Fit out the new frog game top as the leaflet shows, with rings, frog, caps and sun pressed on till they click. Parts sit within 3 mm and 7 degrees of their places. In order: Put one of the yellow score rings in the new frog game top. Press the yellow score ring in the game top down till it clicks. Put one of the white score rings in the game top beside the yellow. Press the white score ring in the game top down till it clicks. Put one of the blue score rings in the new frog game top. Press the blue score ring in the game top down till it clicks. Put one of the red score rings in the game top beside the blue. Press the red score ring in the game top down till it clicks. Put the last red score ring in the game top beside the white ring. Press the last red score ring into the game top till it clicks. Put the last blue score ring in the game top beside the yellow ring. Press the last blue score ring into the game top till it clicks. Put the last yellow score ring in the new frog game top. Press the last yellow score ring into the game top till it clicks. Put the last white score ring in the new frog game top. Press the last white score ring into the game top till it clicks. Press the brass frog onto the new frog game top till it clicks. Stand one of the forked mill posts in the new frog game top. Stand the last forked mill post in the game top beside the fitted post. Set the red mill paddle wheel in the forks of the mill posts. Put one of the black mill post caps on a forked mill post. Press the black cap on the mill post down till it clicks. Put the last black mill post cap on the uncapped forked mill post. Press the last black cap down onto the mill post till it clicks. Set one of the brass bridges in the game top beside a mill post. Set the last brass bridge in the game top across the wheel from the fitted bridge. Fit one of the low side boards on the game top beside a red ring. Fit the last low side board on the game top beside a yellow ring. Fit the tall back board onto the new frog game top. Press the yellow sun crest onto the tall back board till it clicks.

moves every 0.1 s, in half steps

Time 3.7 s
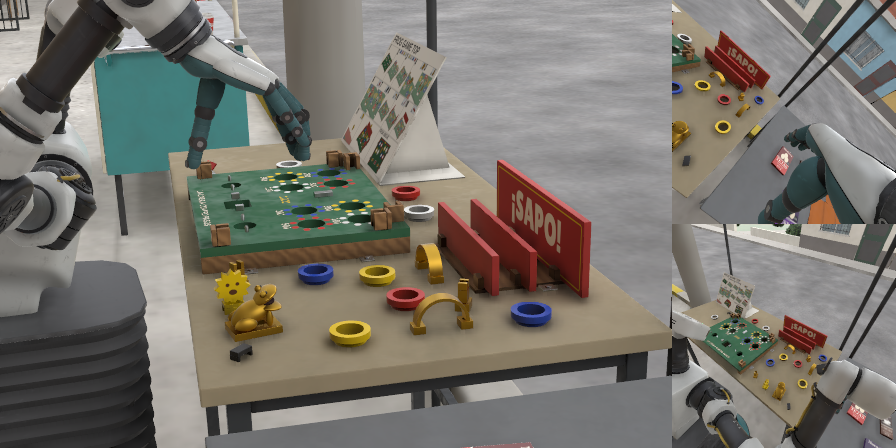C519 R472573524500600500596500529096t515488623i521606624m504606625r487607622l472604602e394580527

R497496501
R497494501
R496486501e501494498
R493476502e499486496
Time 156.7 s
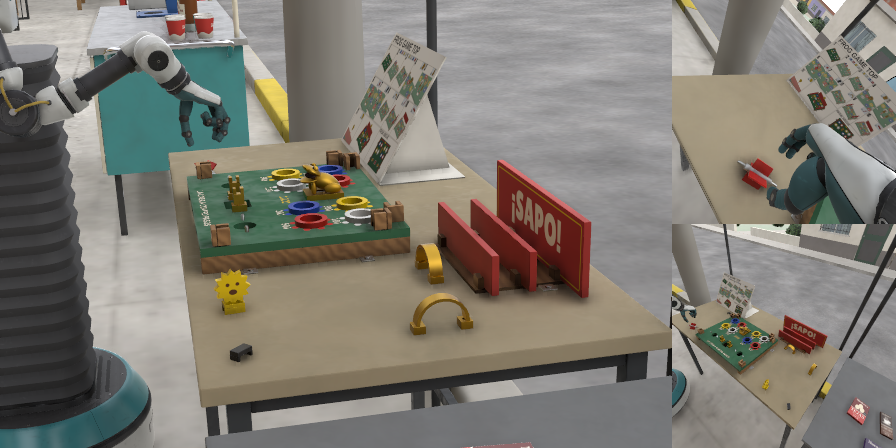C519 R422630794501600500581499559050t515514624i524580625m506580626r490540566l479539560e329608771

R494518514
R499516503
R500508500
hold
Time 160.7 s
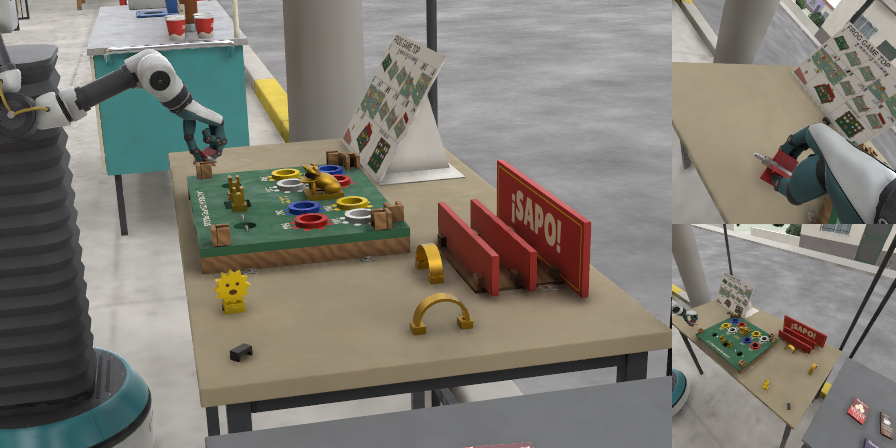C519 R423638793499600500583501556012t515533623i524560625m506558624r490540561l479539555e328609773

R523416426500510500500
R527440407500512500500r500501498l500501498
R532458395500514500500
R533474393500516500500
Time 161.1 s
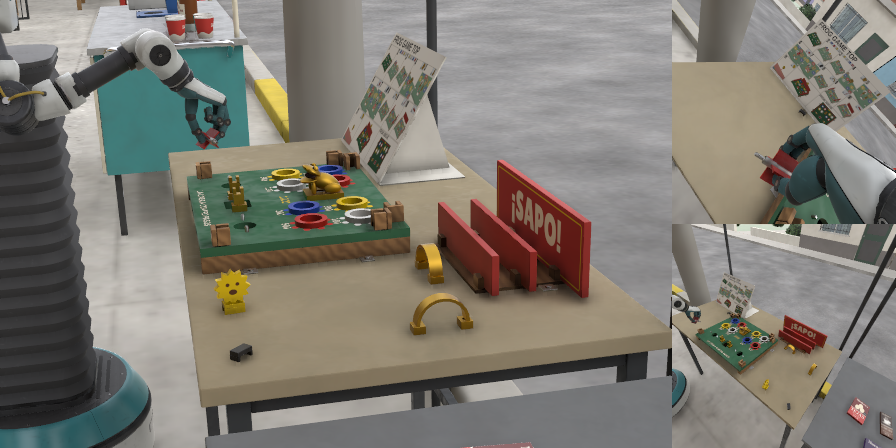C519 R428626776499600500587501550012t515533623i523560625m506558624r490540558l479540552e333600754

R534480390500516500500i499492498r499501498l500501499
R534482390499516498500
R534482389499516498500
R534482390499516498500m500494498r500502499l500501499
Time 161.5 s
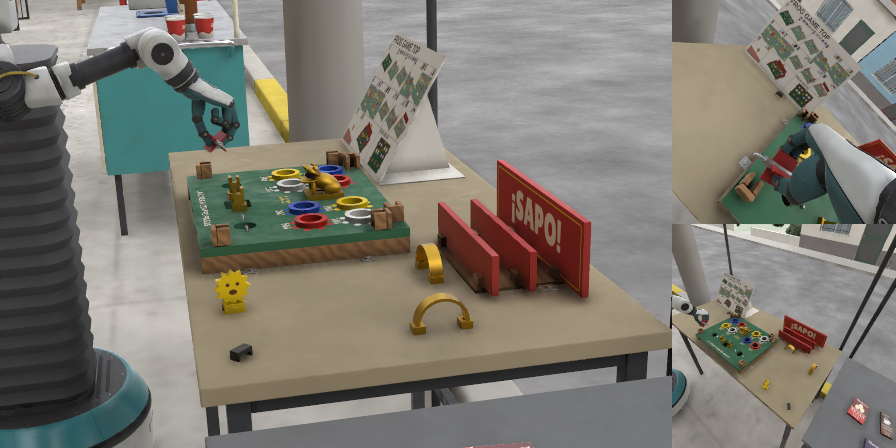C519 R435623754500600500592500540012t515533623i524561625m506558624r490541556l478541551e335589739

R534480389500516500500
R533480391500516500500
R533482391499516498500
R534484390497516499500
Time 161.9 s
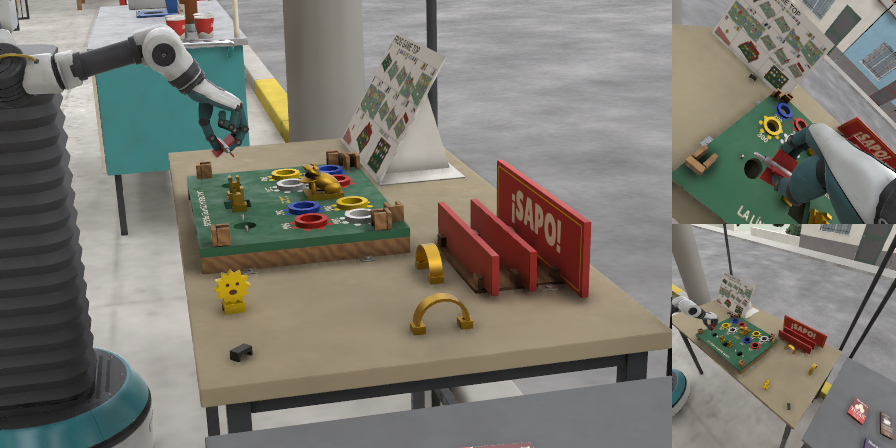C519 R442620732500600501595500530012t515533623i524561625m507558625r490543556l478542550e340580733

R534488390497516499500
R532500395498514501500
R525520408500512500500
R516534438500508500500
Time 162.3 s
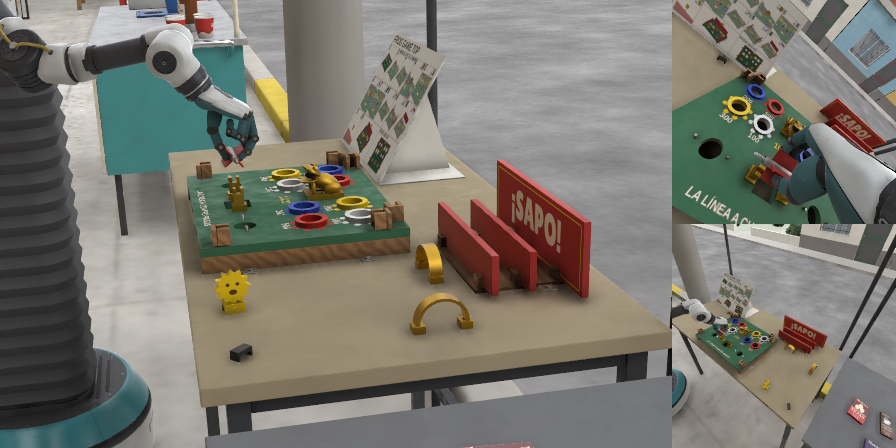C519 R448621711500600501598500521012t515533623i524561625m507558625r490543556l478542550e352574736

R508540472497504499500
R501534496
R497518503
R495504504
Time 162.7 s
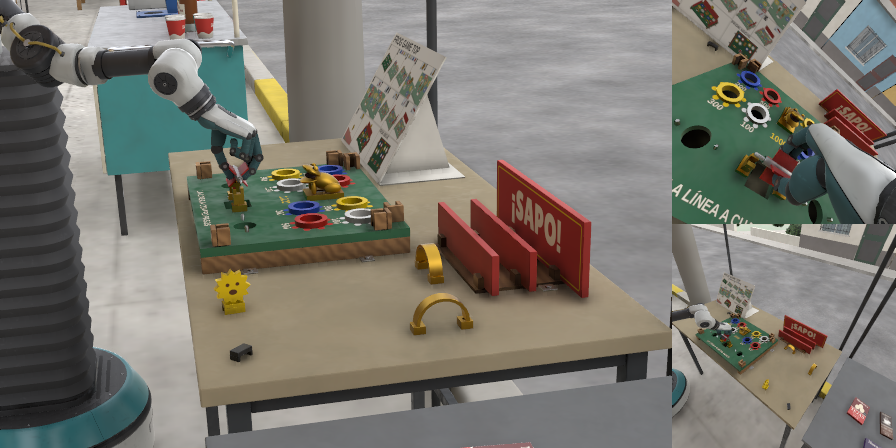C519 R450628707500600500598500519012t515533623i524561625m507558625r490543556l478542550e356573739

hold
hold
hold
Rt503511497i498490497
R495494504
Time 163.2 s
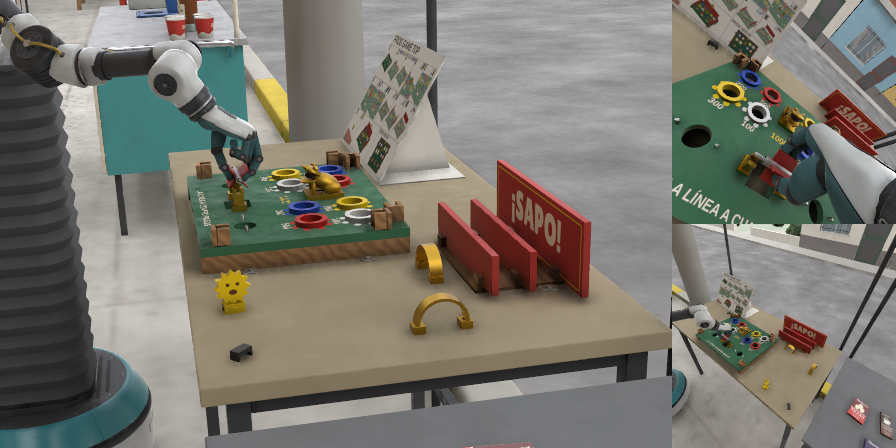C519 R449628707500600500598500519012t515533623i524561625m507558625r490543556l478542550e356573739

hold
hold
hold
R494496502497504499500
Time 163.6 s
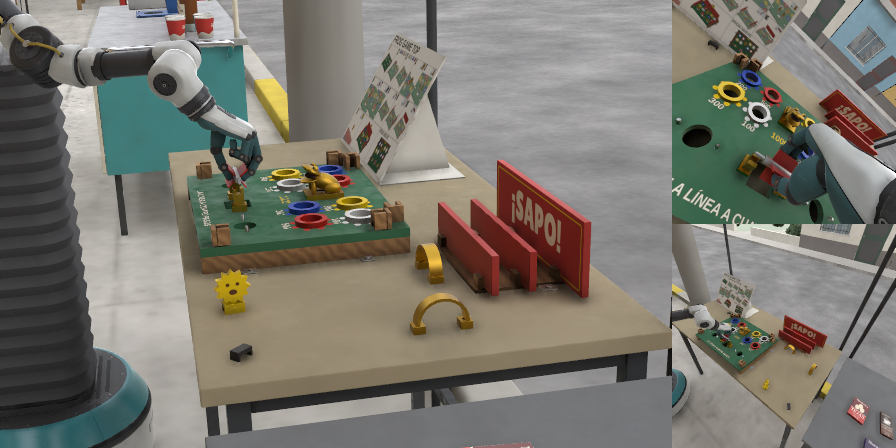C519 R449628707500600500598500519012t516532623i523560625m507558625r490543556l478542550e356574739

R494498502493508498500
R492500502491508499500
R493500504491506499500
hold
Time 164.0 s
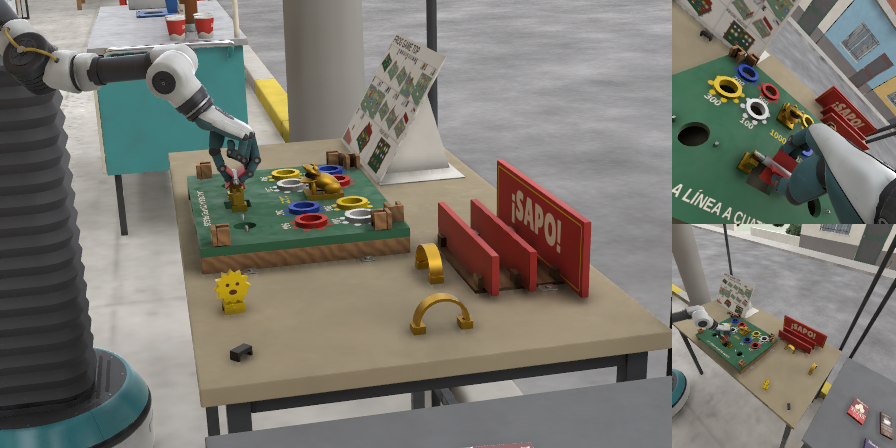C519 R449629707501600494599500514012t516532623i523560625m507558625r490543556l478542550e352577738

R497500503497502499500
R496508501
R496520501
R496516501
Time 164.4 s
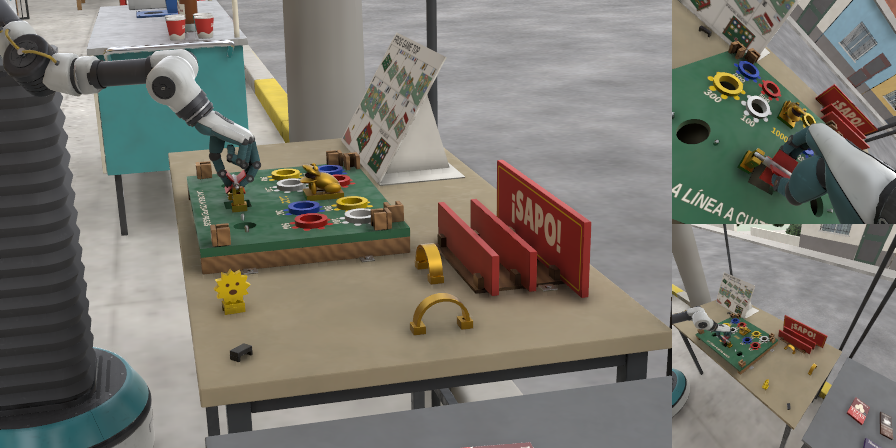C519 R449632707501600494599500513012t516532623i523560625m507558625r490543556l478542550e352578739

R497508503
hold
hold
hold
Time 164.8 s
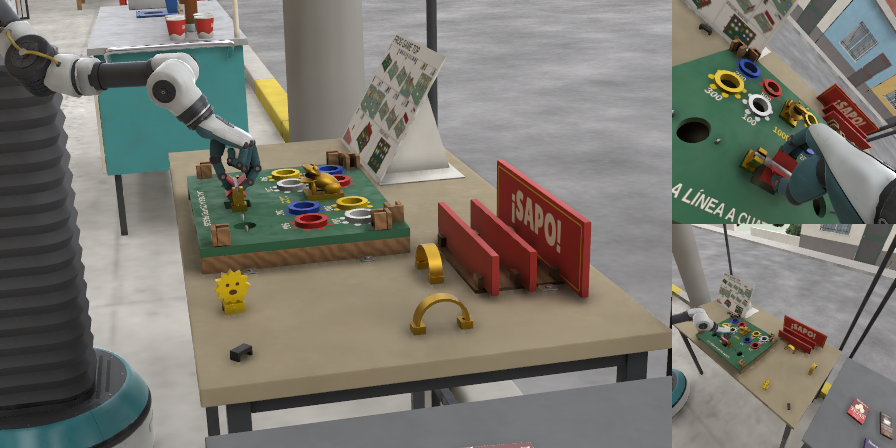C519 R449633707501600494599500514012t516532623i523560625m507558625r490543556l478542550e352578740

R496496501t501509498i499493498m499496498
R496498501t500503499i500498499m500499499
Rt500499500i500501500m500501500
R497492503t501497500i500503500m500503500
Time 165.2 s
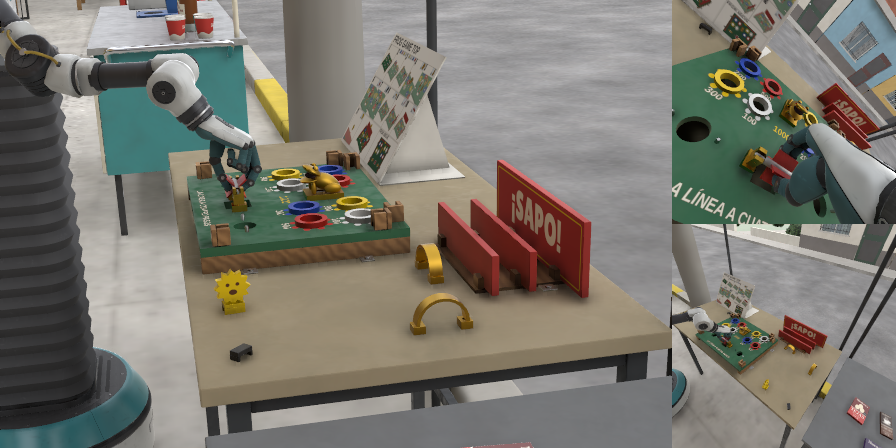C519 R449633707501600494599500514015t515531623i524562625m506559625r490543556l478542550e352578740

R497466503t501495500i500505500m500505500
R495436504t500484501i500516500m500518501r500498504l500498504
R491404505500496500500t500482501i500516500m500517501r500499504l500499503
R482392510502488499500t500483500i500510500m500512500r500498507l501498506
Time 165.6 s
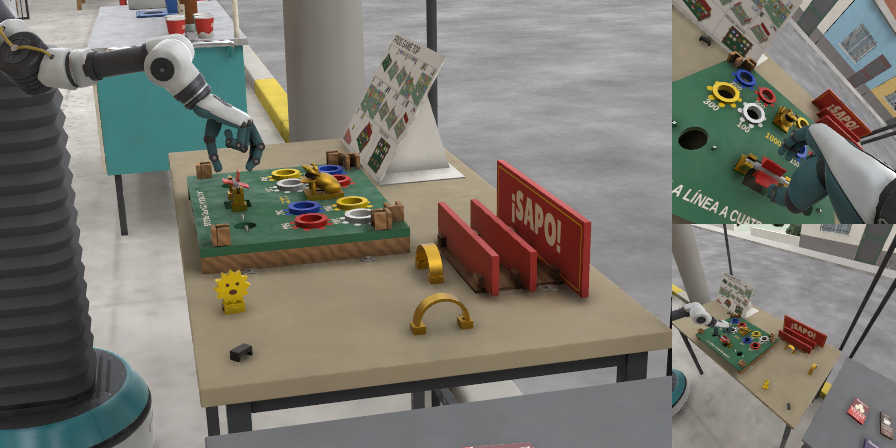C519 R448620707501600494599500515048t515514624i524578625m506576626r490541559l478540554e350576736

R468412517502476499500t500496500i500502500l501499503
R455442525503466501500t500503500r500500504l500500502
R448472529503460503500t500506500i500499500m500499500r500500502l500500502
R448488529505458503500i500499500m500499500r500500502
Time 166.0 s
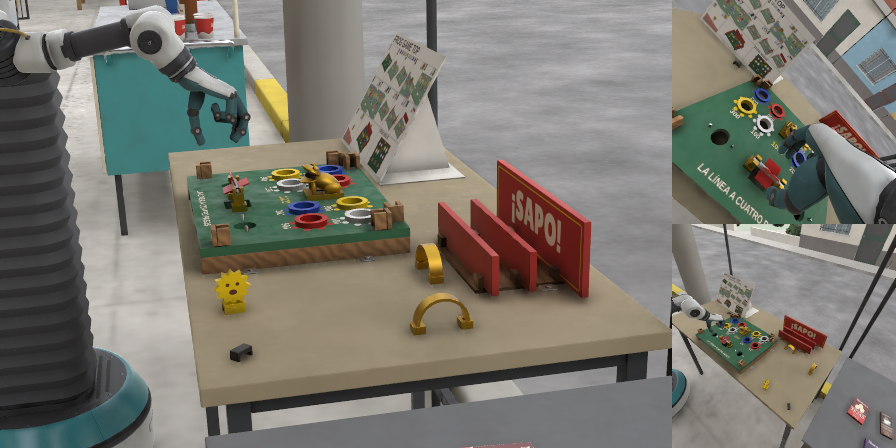C519 R440611712502600495593500537048t516515624i524578625m506578625r490541564l478539557e342569726

R456496527504464501500
R466496519503474501500r500500501l501500502
R481496512503486501500
R492498507
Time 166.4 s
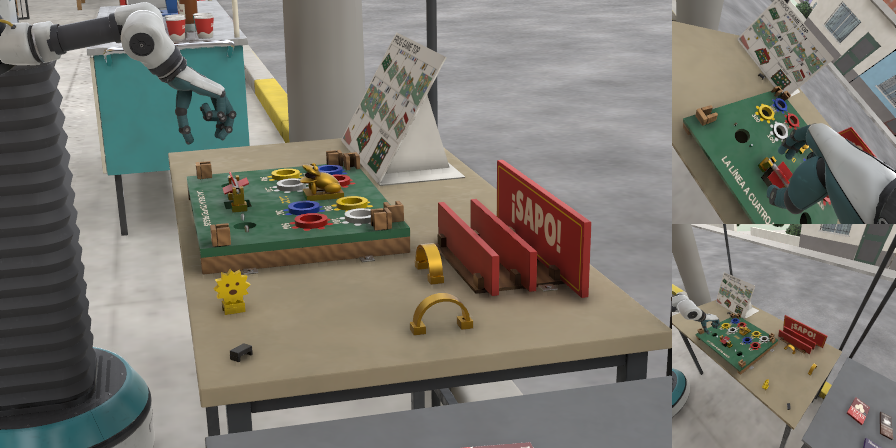C519 R434611715502600497586500551046t516516624i524577625m506577625r490540566l479539559e336564720

hold
R499498503500500500500
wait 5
R498496501
hold
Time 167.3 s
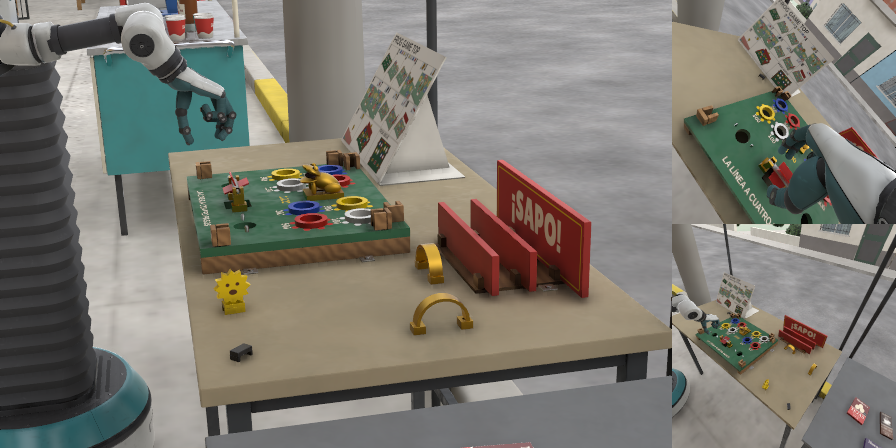C519 R435611715501600498586500551046t516516624i524577625m506577625r490540566l479539560e336564721

hold
R499498503
hold
B500499501
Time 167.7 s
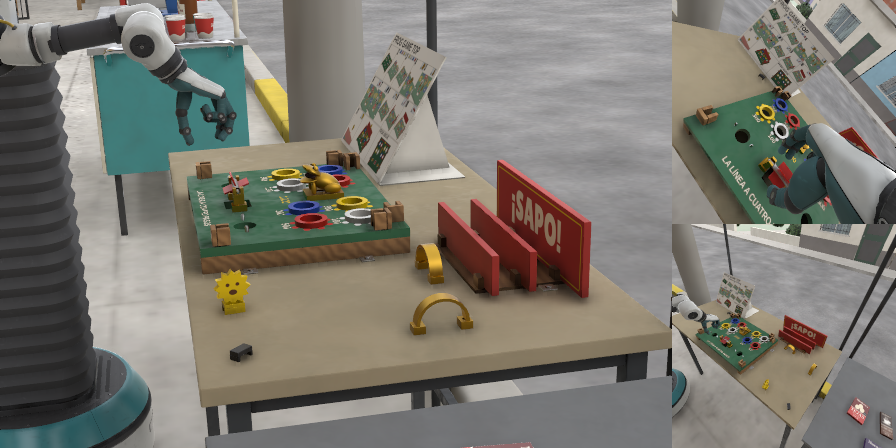C519 R435611715502600498586500551046t516516624i524577625m506577625r490540566l479539560e337564721

B499496505
B498492512
B498488518
B497484524
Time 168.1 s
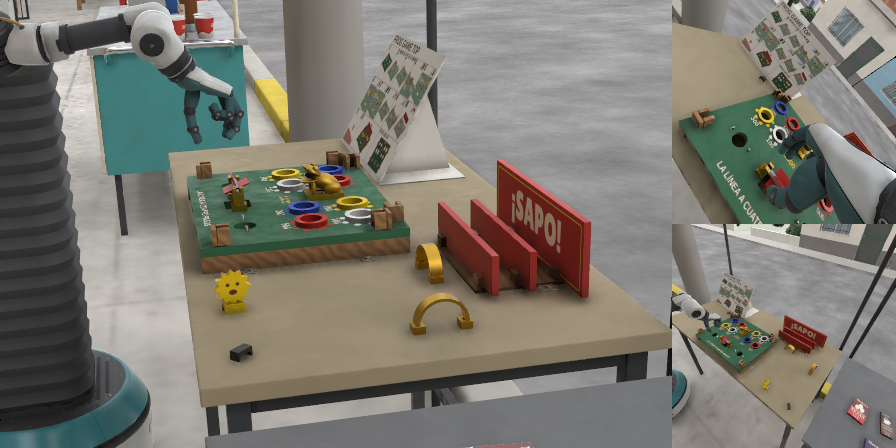C519 R439611716502600498584500554046t516516624i524577625m506577625r490540566l479539560e340564719

B496480529
R499496502 B496476536
B495472541
B495469546
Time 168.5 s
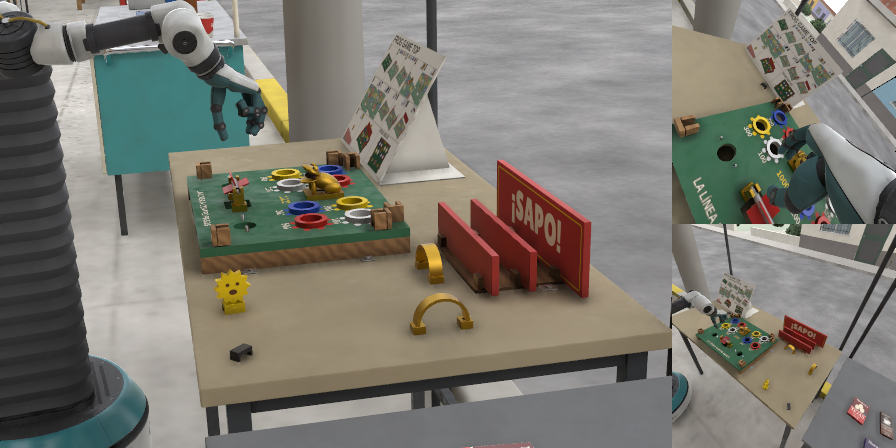C519 R451611722502600498578500563046t516516624i524577625m506577625r490540566l479539560e352564714

B494467549
B494463554
B494461558
B494460560
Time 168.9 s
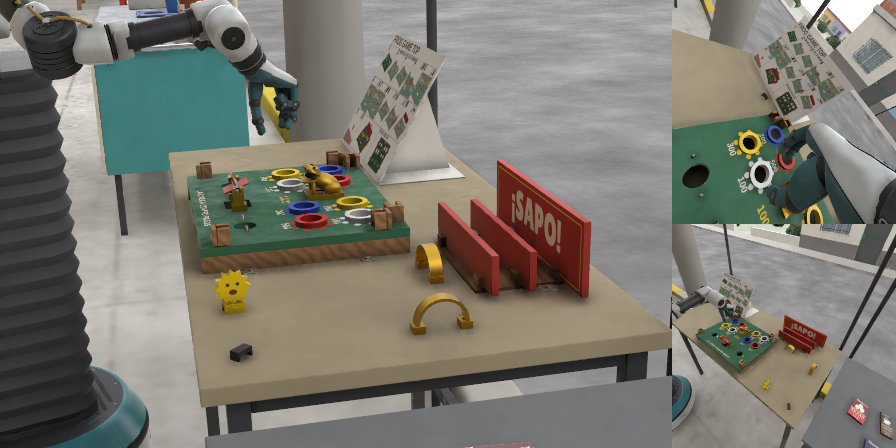C519 R468611732502600498567500575046t516516624i524577625m506577625r490540566l479539560e370564709

B494458563
B493455565
B493455566
B493455567
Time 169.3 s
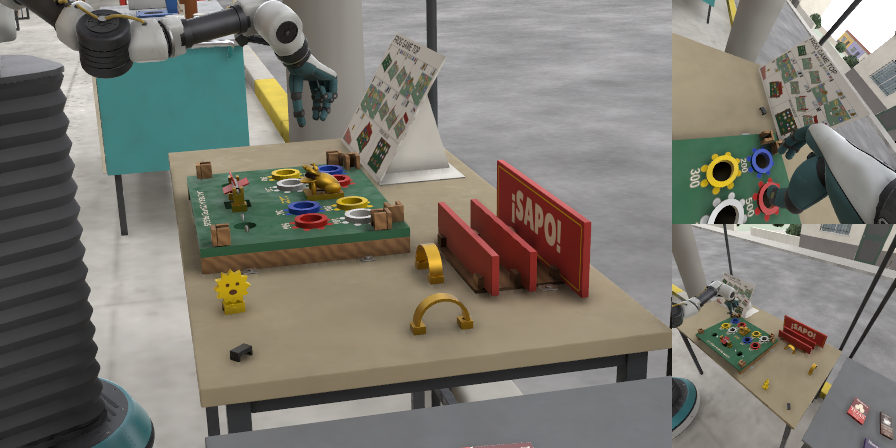C519 R486611748502600499551500586046t516516624i524577625m506577625r490540566l479539560e394564707

B494455567
B493455565
B493456564
B494457563
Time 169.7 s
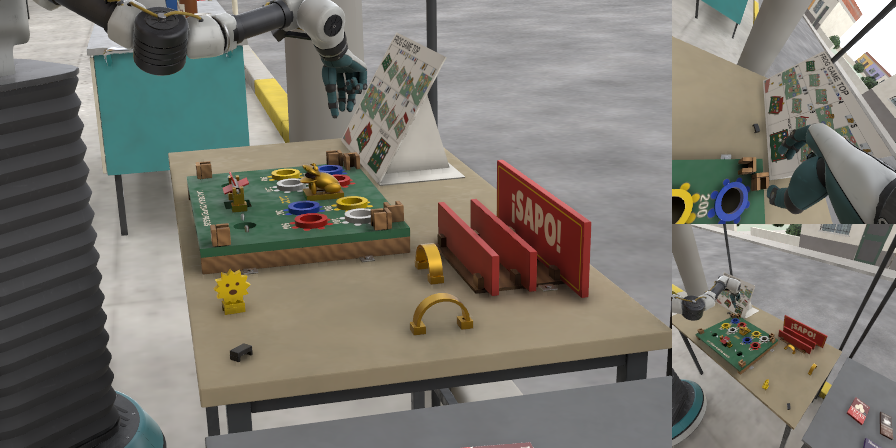C519 R500611767503600499534500594046t516516624i524577625m506577625r490540566l479539560e418564709

B494459561
B494462557
B494463556
B495466550
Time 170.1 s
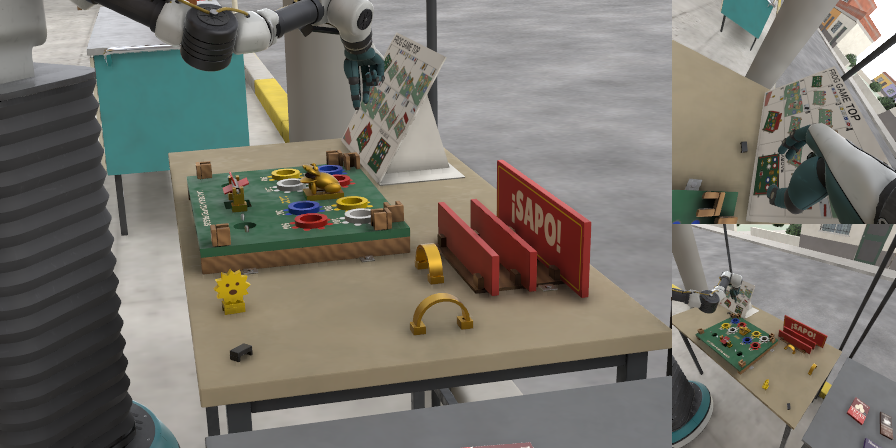C519 R510611786503600500517500598046t516516624i524577625m506577625r490540566l479539560e439564715

B495469546
B495472541
B495475537
B496479531
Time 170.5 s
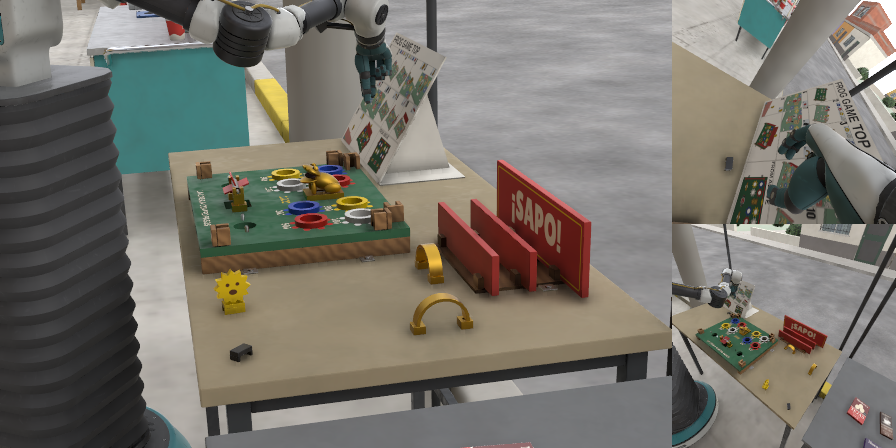C519 R515611800503600500506500600046t516516624i524577625m506577625r490540566l479539560e453564721

B497484525
B498487520
B498491513
B499495506
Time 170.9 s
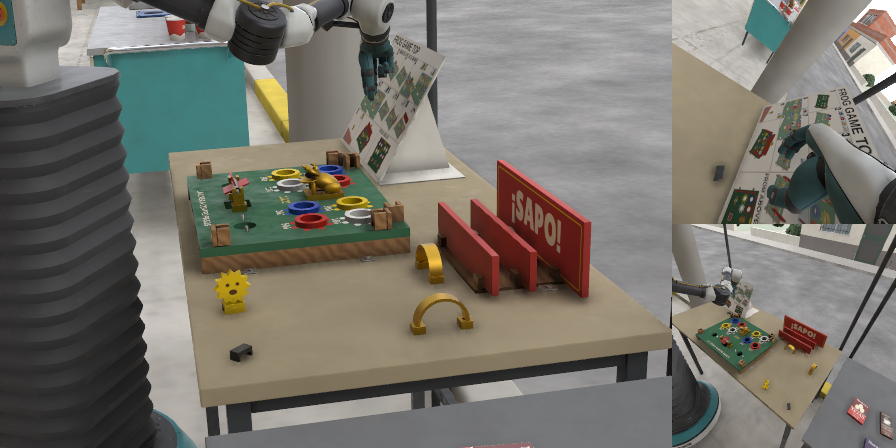C519 R516611806503600500501500600046t516516624i524577625m506577625r490540566l479539560e460564725

hold
hold
hold
hold
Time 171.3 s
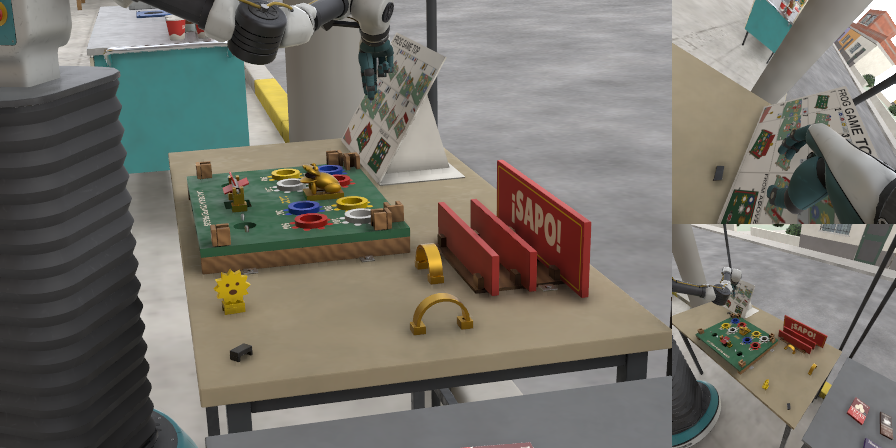C519 R516611806503600500501500600046t516516624i524577625m506577625r490540566l479539560e460564725

hold
hold
Rt499497501i499505501m499494498
Rt499488502i497515502m499482487
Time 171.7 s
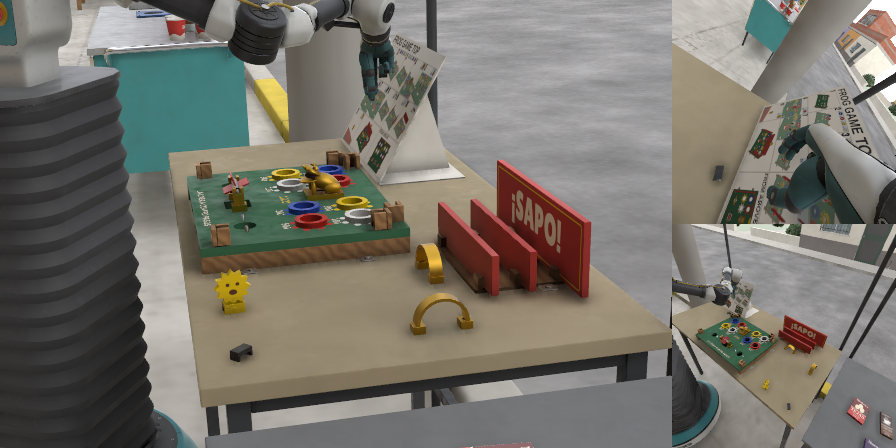C519 R516611806503600500501500600048t515514625i523581626m506573624r490540566l479539560e460564725

Rt499478500i494523499m499470469
Rt500477498i494521497m500476460
Rt501484497i495513497m501487469
Rm501496484
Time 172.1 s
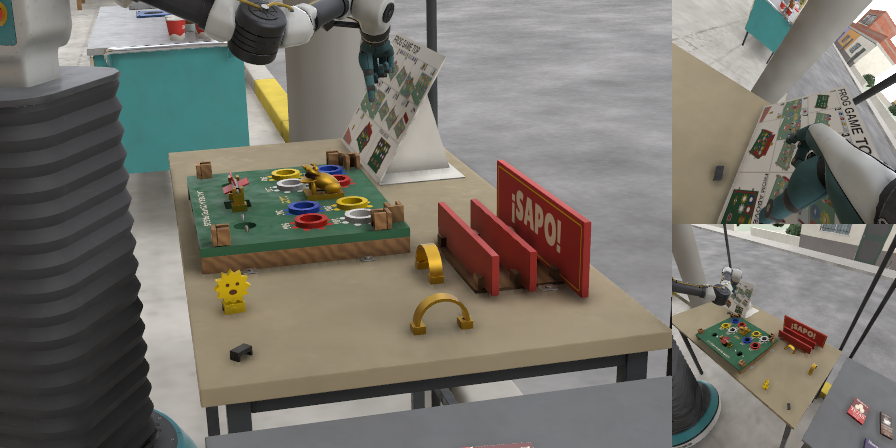C519 R516611806503600500501500600070t515490624i516605624m506545581r490540566l479539560e460564725

Rt500497499m501498493
Rm500499495
Rt500504501i500498501m500500496
R489510498500494500500t500517501i499488501
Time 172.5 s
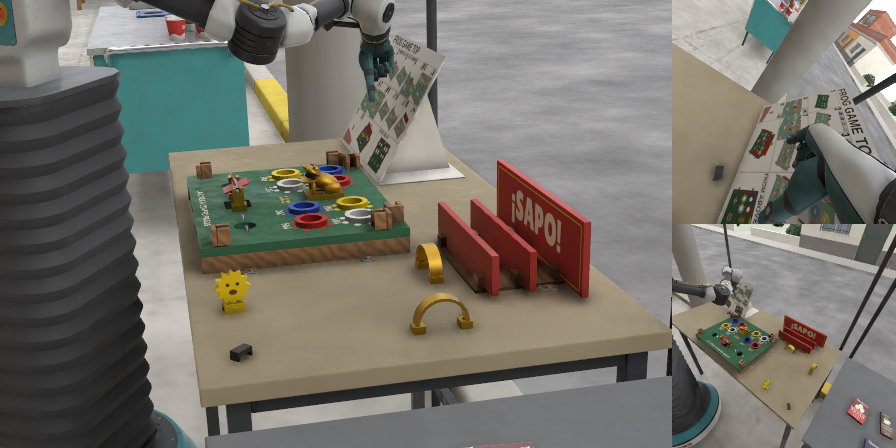C519 R516611806503600500501500600068t515490624i516603625m506543575r490540566l479539560e460564725

R477530496500484500500t500516501
R463558494499474502500t500513500i500487500
R453576490499466502500t500512500i500488500
R445588489500460503500t500514500i500487500
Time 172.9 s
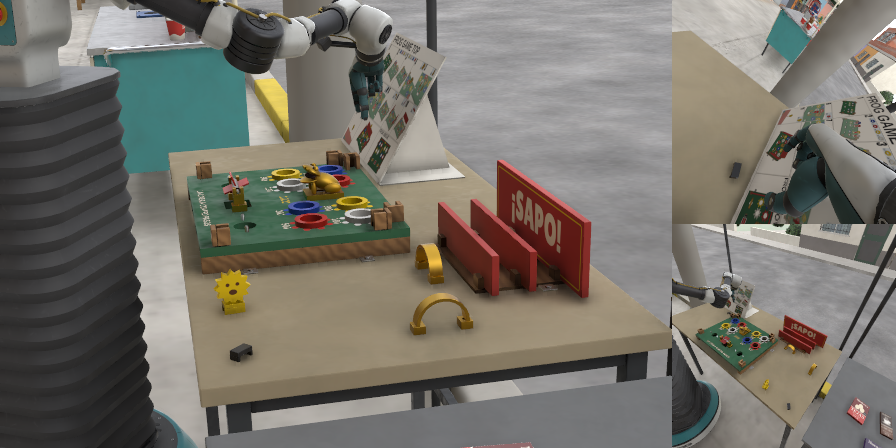C519 R509623805502600500482500598039t515510624i515585625m506544574r490540566l479539560e458568726

R447586491500460503500t500512500i500488500
R453572493500464503500t500504500i500495500
R464550495499474502500t500502500i500495500
R479528497499484502500t500501500
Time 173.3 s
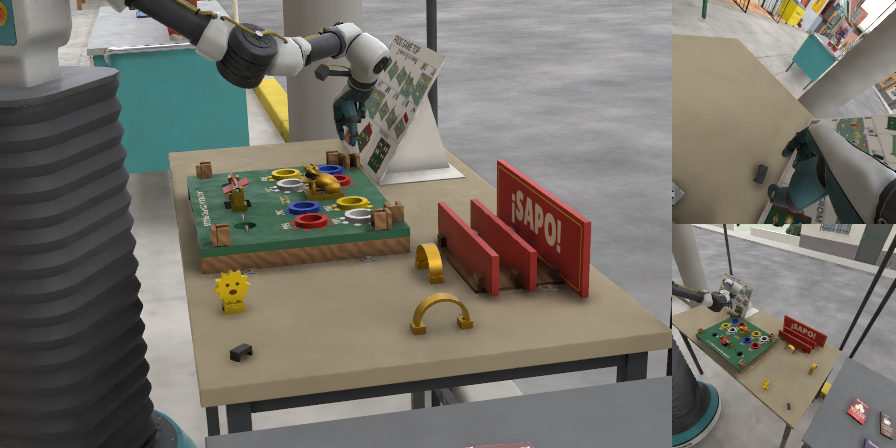C519 R501637804500600500461500592027t515518624i515576625m506544574r490540566l479539560e454576730

R489512498i500497500
R496502499i500499500
Rt500504500i500496500
Rt500501500i500499500
